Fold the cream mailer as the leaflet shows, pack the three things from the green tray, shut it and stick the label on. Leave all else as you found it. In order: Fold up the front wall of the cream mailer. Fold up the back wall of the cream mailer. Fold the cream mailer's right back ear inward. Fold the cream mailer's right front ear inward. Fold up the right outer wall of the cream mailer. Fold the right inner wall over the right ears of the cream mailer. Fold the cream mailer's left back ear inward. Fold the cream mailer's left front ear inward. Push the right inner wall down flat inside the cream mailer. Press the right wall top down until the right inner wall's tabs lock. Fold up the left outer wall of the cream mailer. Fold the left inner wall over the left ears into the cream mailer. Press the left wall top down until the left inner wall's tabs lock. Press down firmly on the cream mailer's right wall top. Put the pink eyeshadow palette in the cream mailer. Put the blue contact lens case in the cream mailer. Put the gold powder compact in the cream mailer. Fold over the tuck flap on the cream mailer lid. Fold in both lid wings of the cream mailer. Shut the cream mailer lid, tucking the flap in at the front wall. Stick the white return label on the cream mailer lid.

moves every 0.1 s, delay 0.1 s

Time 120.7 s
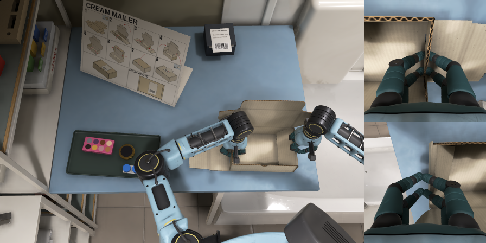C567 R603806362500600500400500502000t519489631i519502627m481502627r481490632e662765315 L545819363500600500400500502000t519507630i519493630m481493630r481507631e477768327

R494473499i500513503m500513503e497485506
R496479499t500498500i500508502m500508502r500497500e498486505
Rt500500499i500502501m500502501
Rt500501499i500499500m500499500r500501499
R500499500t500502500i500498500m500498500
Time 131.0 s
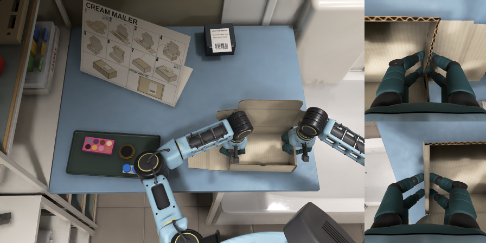C567 R599809362502600500400502503003t519493628i519512628m481513628r481494628e660764317 L545819363500600500400500502000t519507630i519493630m481493630r481507630e477768327

R496509500499500488500
R495510499499500486500
R496511499499499486500t500515492i500480490e481495512
R497511500499499490500t500515492i500479489m500478488e486494509
hold
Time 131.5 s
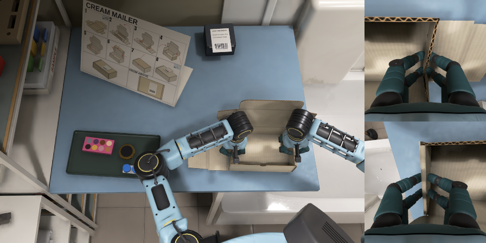C567 R599810362520598500402520503003t519491628i519510627m481511627r481492629e653762322 L545819363500600500400500501000t519507630i519493630m481493630r481507630e477768327

hold
hold
R498512499499500496500
R498514499499500492500e488499506
R497516499499500489500e484496508
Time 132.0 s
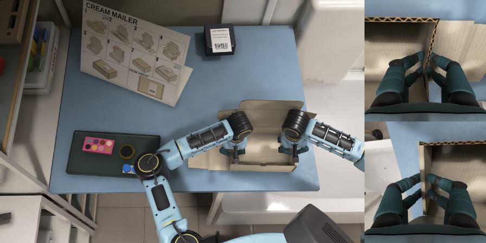C567 R599810362524597500403524503003t519490628i519509626m481510626r481491629e651761323 L545819363500600500400500501000t519507630i519493630m481493630r481507630e477768327

R498517499499500489500e483497508
R499516499499500492500m500482491r500529482e489498505
R500515499e494503502
Ri500485493m500484493r500531481e499503500
hold
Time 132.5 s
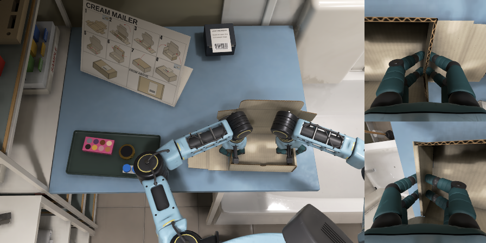C567 R598811362536593500407536503002t519488629i519506624m481506624r481489630e645757326 L544819363500600500400500501000t518507630i519493630m481493630r481507630e477768327

hold
R501511499t500515494i500489496m500489496r500525487
R501510499t500505498i500496499m500496499r500509497e502500499
Rt500499500i500501500m500501500r500499500
R502509499t500497500i500503501m500504501r500497500
Rt500497499i500506501m500506501r500497499
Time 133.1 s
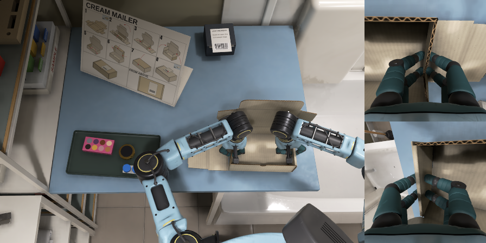C567 R598812362536593500407536503004t519485630i519505623m481506623r481486631e645757326 L544819363500600500400500501000t518507630i519493630m481493630r481507630e477768327

Rt500497500i500504501m500504501
Rt500498500
Ri500501500m500501500r500499500
Ri500501500m500501500
hold
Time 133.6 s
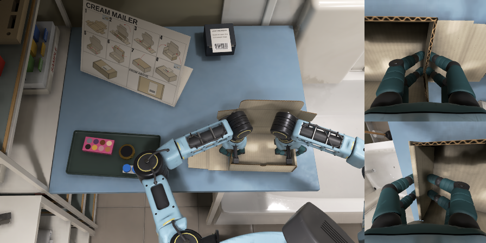C567 R598814362536593499407536503013t519482629i519511624m481512625r481483630e645757326 L544819363500600500400500502000t519507630i519493630m481493630r481507630e477768327

hold
hold
Rt500496501i500508504m500508504r500493501
Rt500495501i500514506m500514506
Rt500495501i500518506m500517506r500493500
